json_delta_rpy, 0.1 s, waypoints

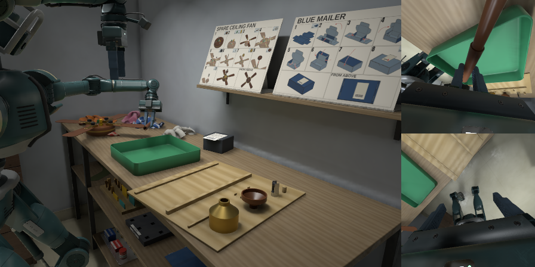R 404 -98 424, 0 0 -100, 0 -100 0, 110. L 439 489 138, -11 -49 -87, 98 -21 0, 20. Base. Camera 545 -939 477, 11 96 -26, 99 -11 1

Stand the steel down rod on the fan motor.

{"right": {"position": {"x": 0.8, "y": -1.6, "z": 0.0}, "rotation": {"roll": 0.2, "pitch": 0.1, "yaw": 0.0}}, "left": {"position": {"x": 0.3, "y": -0.1, "z": -0.1}, "rotation": {"roll": 0.3, "pitch": 0.0, "yaw": -0.5}, "grip": 0.00}, "base": {"forward": -4.8, "left": 7.0, "turn_left": 2.1}}
